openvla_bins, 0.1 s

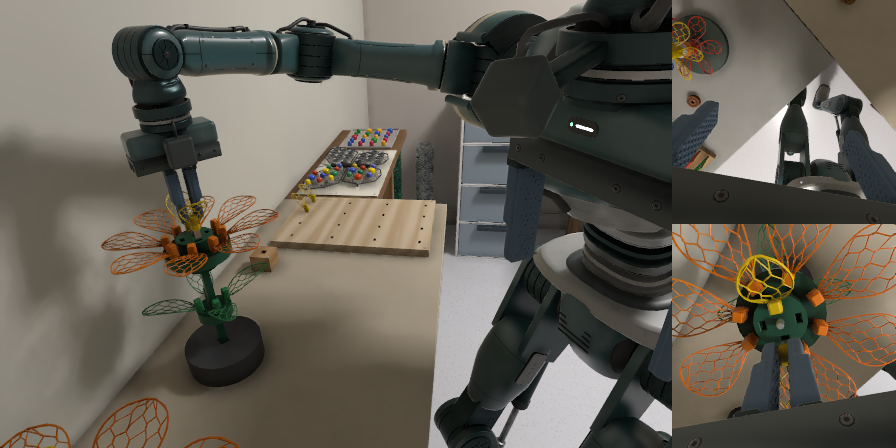R -207 -19 607, 8 88 47, 82 -32 47, 9. L 155 40 269, 8 88 46, -29 -42 86, 110. Base. Camera 518, -9 -88 -46

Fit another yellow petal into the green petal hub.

128 130 129 128 128 128 16 128 128 128 128 128 128 255 128 128 128
